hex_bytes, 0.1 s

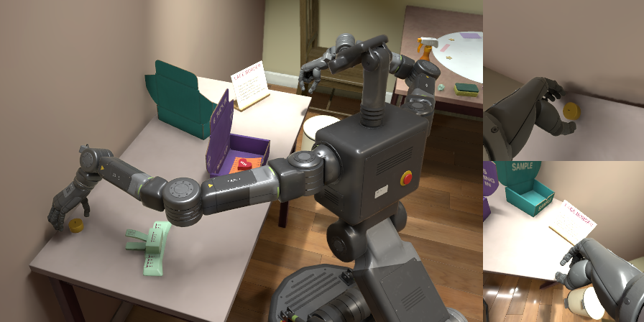R 271 917 1545, -10 99 -14, -83 0 56, 6, tips 15 31 124, 16 62 125, 6 43 74, -10 40 66, -22 39 60. L -484 1015 947, 0 100 0, 89 0 45, 63, tips 15 -8 124, 21 -85 125, 4 -86 125, -12 -86 121, -27 -87 109. Base. Camera 1861, 1 64 77, 100 -2 0

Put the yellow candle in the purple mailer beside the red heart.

800800800800800800EE18008008008008008008008008008008008008008008007FC7FE84C8008008006E48007E480080081780080081A80080081B80080181F805800800800
